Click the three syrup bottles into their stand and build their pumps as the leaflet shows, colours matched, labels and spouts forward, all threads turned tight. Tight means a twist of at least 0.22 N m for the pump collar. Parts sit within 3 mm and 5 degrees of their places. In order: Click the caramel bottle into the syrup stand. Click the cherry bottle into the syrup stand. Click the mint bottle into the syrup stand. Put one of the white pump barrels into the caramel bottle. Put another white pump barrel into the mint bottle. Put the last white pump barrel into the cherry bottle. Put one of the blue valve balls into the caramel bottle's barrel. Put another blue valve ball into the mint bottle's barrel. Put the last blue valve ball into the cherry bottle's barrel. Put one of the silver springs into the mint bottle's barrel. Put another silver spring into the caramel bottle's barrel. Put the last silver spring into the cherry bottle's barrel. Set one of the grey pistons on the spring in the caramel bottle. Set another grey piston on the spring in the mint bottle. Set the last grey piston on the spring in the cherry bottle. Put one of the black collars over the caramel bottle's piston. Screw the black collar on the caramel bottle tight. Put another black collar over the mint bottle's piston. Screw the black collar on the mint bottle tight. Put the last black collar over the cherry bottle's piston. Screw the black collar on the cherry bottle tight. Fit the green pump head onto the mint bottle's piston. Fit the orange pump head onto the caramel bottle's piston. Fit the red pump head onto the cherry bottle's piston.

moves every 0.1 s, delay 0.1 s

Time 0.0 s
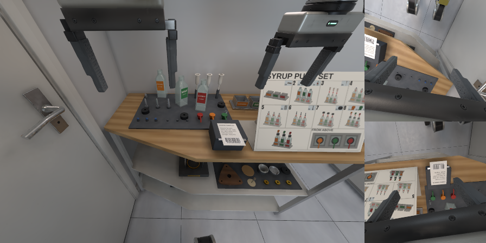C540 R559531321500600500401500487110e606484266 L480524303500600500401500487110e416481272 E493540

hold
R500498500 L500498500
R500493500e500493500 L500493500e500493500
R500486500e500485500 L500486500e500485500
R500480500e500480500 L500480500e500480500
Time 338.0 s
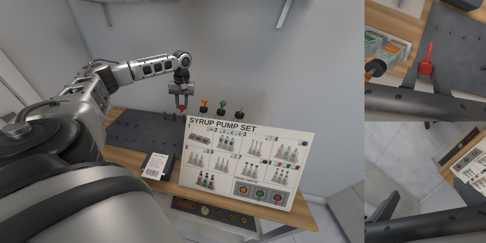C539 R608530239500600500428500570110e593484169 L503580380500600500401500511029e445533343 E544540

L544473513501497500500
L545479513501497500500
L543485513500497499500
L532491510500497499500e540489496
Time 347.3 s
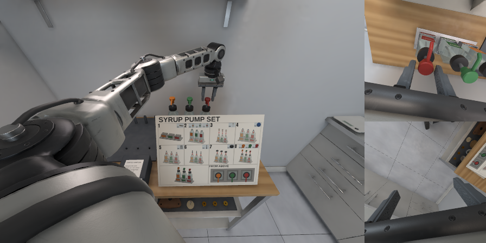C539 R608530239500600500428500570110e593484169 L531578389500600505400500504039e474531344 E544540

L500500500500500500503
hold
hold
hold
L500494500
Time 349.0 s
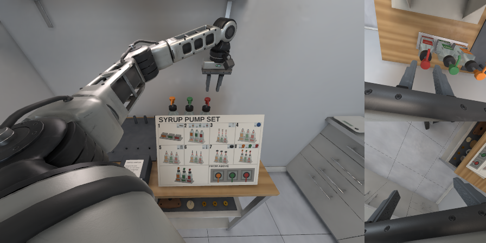C539 R608530239500600500428500570110e593484169 L533560379500600510400500504034e470524344 E544540

hold
hold
hold
hold
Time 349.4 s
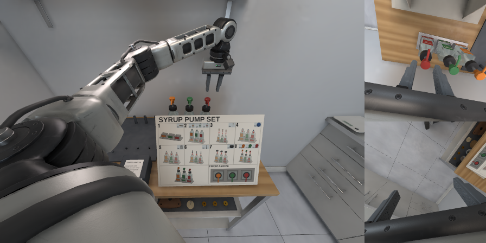C539 R608530239500600500428500570110e593484169 L533560379500600510400500504034e470524344 E544540

hold
hold
hold
hold
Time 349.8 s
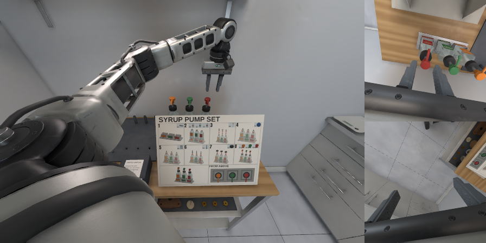C539 R608530239500600500428500570110e593484169 L533560379500600510400500504034e470524344 E544540

done
